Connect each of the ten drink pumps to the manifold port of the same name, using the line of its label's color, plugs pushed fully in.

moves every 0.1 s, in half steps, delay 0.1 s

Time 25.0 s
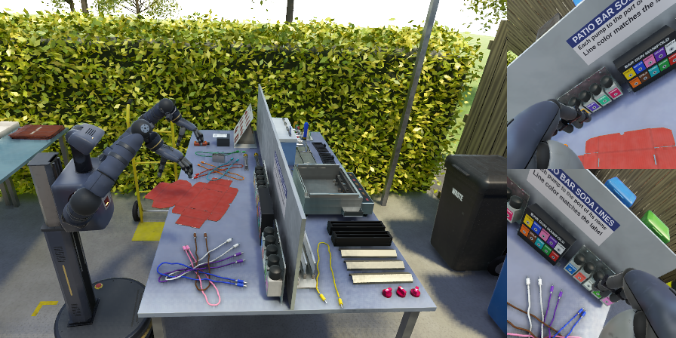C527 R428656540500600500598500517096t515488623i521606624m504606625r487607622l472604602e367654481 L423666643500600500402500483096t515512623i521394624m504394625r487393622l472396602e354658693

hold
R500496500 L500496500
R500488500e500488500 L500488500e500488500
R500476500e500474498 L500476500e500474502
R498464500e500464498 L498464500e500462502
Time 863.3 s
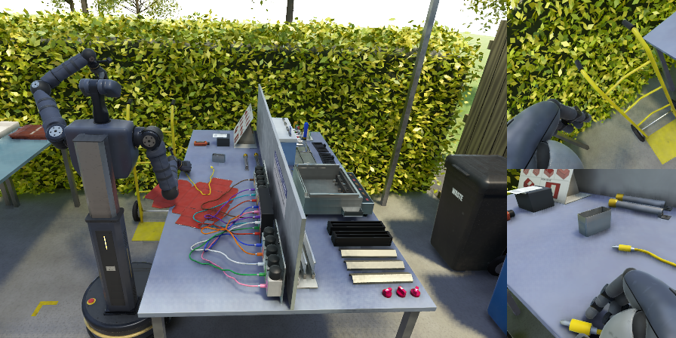C527 R387767763475579556590498544009t515529624i515564626m507543575r490540566l478539560e392742646 L275624753500600500507500400096t515512623i521394624m504394625r487393622l472396602e218616690

hold
hold
Rt498503501i500495500
Rt499504501i501494500
R500506500i501493499
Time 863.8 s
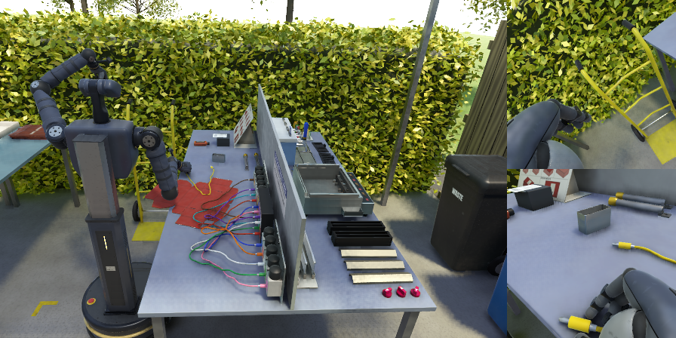C527 R387768763475579557590498544009t516530624i515564626m507543575r490540566l478539560e392742646 L275624753500600500507500400096t515512623i521394624m504394625r487393622l472396602e218616690

Rt499506500i501493500
Ri500496500
Rt499514495i502488495m500500498r500500499l500500499
Rt501526489i505476488m500500497r500500497l501500497
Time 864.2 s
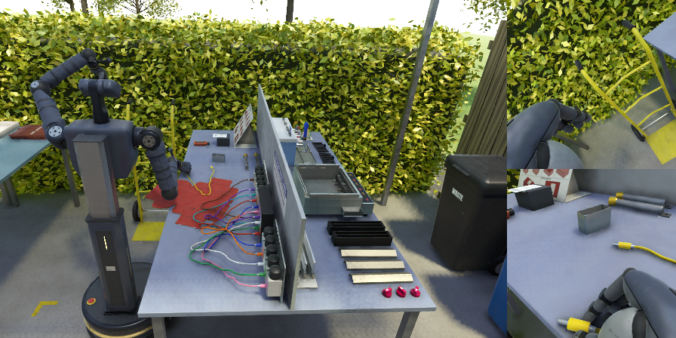C527 R387768763475578557590498544003t517533626i516558627m507543575r490540566l478539560e392742646 L275624753500600500507500400096t515512623i521394624m504394625r487393622l472396602e218616690

Rt502535482i507467481m500500497
Ri507469482m500500497r500500497
Ri507468482m500500497r500500497l501500498
Rm500500497l500500498
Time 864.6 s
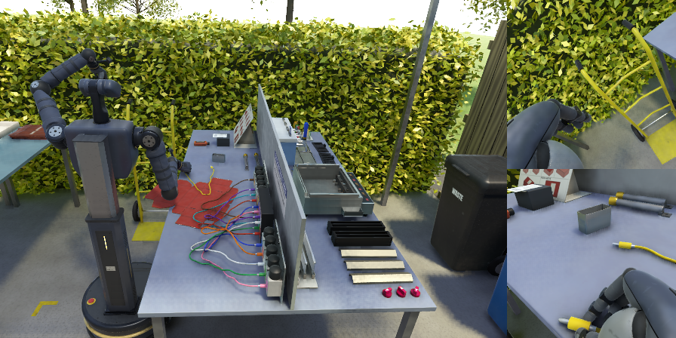C527 R387768763475579556590498544000t518535624i516557625m507543571r490540563l479539557e392742646 L275624753500600500507500400096t515512623i521394624m504394625r487393622l472396602e218616690

Rm500500497r500500497l500500498
Rm500500497r500500497l500500498
R502502500
R511486494500506502500t501533484m500500497r500501497l500501498
R524468488501512504500
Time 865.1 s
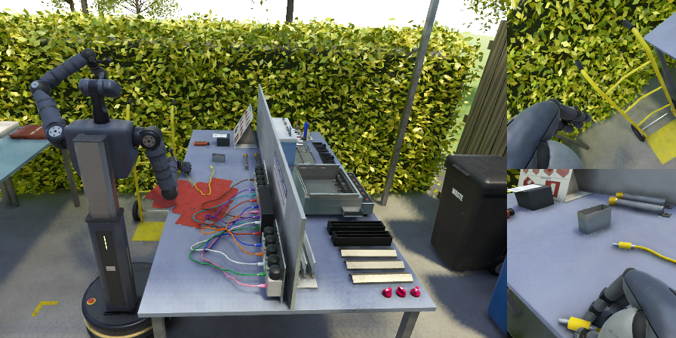C527 R388768763475579556590498543000t518535624i516557625m507544567r491540559l479539554e392742646 L275624753500600500507500400096t515512623i521394624m504394625r487393622l472396602e218616690

R538452480503520505500t500526489i505474487m500500497l500501498e500498490
R550440472504528503500t500518493i504481492m500500497r499501498l500501498e503498492
R552434470502532502500t500517494i503483493m500501498e512498502
R552434472500534502500t501521492i501479491r499501499l500501499e516498515
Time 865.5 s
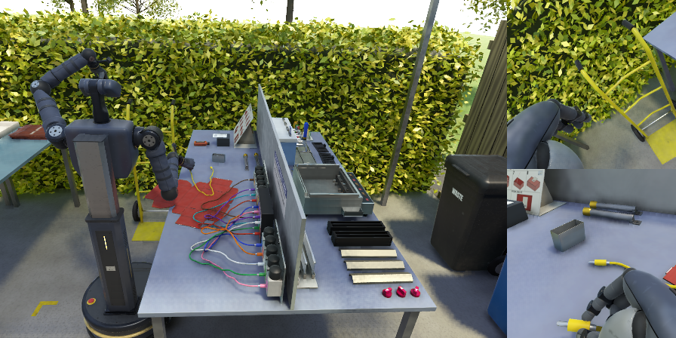C527 R397756758483577562596500527000t515535624i522557625m507544563r490541556l478541551e392742644 L275624753500600500507500400096t515512623i521394624m504394625r487393622l472396602e218616690

R551434474500534500500t505523491i498476489r500502500e502500523
R551436474500536498500t508527488i502473486r500502500e491502527
R554446471500536500500t509530486i501471484e489500529
R558458470500536500500t510534484i505468482e492500525
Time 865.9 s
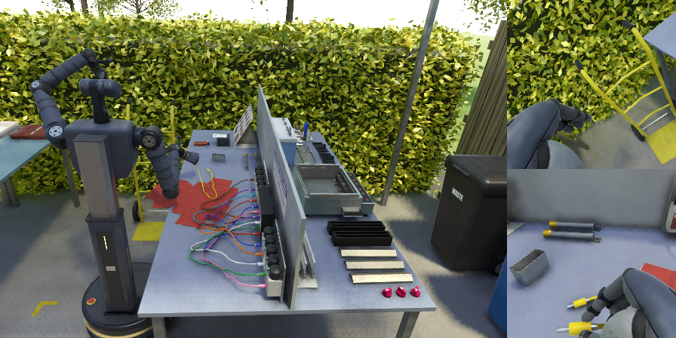C527 R408744753498576564600500504000t512535624i518556625m507545563r490543556l478542551e393742648 L275624753500600500507500400096t515512623i521394624m504394625r487393622l472396602e218616690

R560468470498536500500i506469482e496498524
R562472470498536500500t506534483e500496524
R568474469500536500500t503527488i505475488m500501499r500500499e504496523
R571474466500534498500t501519493i503483493e511496520
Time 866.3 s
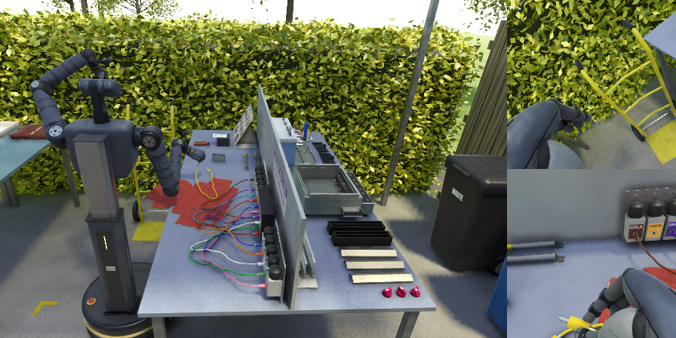C527 R424735745517577562596501473000t519535624i516556625m507545563r490543556l478542551e392741653 L275624753500600500507500400096t515512623i521394624m504394625r487393622l472396602e218616690

R571470466500530498500t500516495i503486495e504496523
R573470466500528500500e504496525
R571472466500530500500t500518493i503484493e507494528
R569478463498532500500t499516494i501485493e505492529
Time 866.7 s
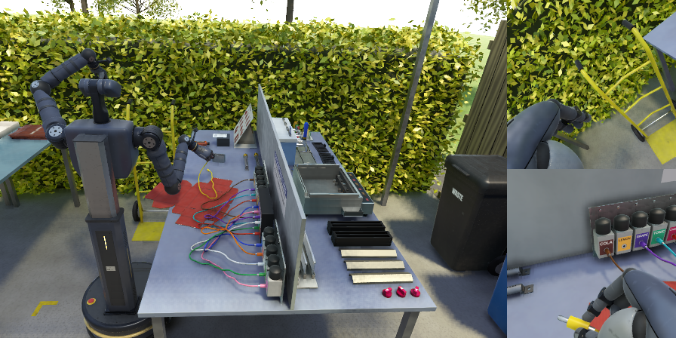C527 R439729738529576557589500454002t519534625i517557626m507546562r490543555l478542550e393741658 L275624753500600500507500400096t515512623i521394624m504394625r487393622l472396602e218616690

R560496458498534500500m500500501
R551514450500536500500t500518494i503483493
R548524445500538498500t500516494i503485494
R544530443500538498500
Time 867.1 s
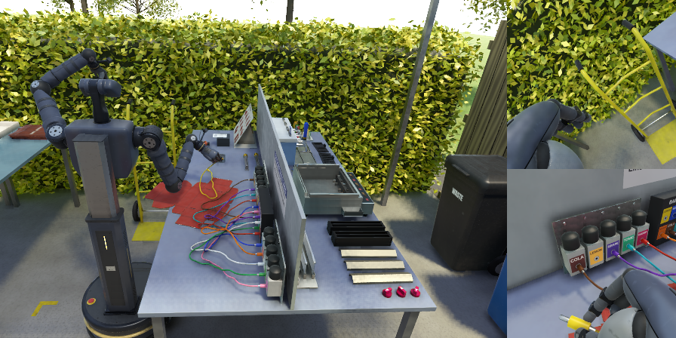C527 R453728729543577548574501433001t518535624i516557625m507546563r490543555l478542550e393740661 L275624753500600500507500400096t515512623i521394624m504394625r487393622l472396602e218616690

R544532443500536500500i501484494e504502490
R546532443500536500500t500516495e507500493
R546532443498536500500e507498497
R544532445498536500500e506498501
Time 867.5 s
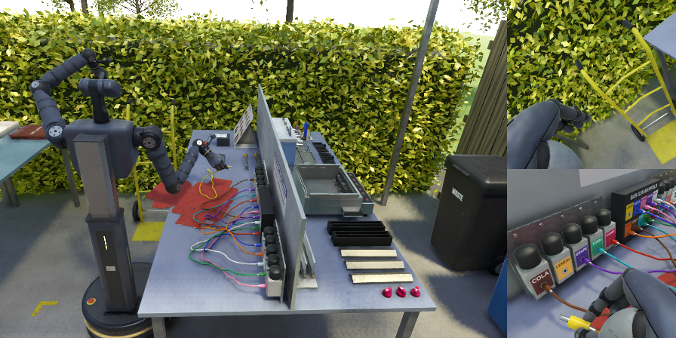C527 R465736714556576532549500413002t518535624i516557625m507546563r490543555l478542550e393740659 L275624753500600500507500400096t515512623i521394624m504394625r487393622l472396602e218616690

R546530445500536500500e510498504
R548530447500536500500e501496518
R556534457499534504500e497492538
R562540470499528506500t499518494i503483493e502484557
